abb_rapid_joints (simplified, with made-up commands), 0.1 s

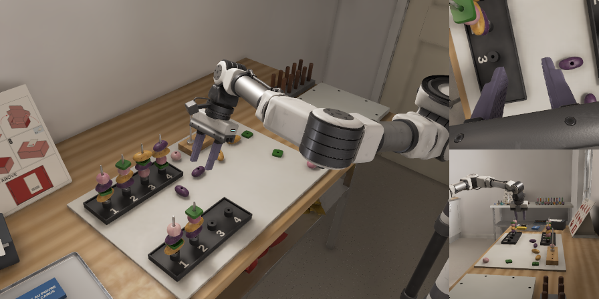R joints -66 106 94 108 -82 -94 61, 729 193 998, 9 42 -91, 98 -21 0, 40. Torso joints 670. Base. Camera 304 924 1643, 36 -73 -58, -88 -47 5
MoveAbsJ [-66.0,105.7,94.2,107.5,-81.7,-93.6,61.2], v10, fine, tool0;
g_MoveTo 39.9;
Set_torso [670.0];
Set_base [0.0,0.0,0.0];

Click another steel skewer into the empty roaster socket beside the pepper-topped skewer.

MoveAbsJ [-58.0,105.5,94.5,103.5,-83.0,-95.7,57.8], v400, fine, tool0;
g_MoveTo 38.3;
Set_base [0.0,0.1,0.0];
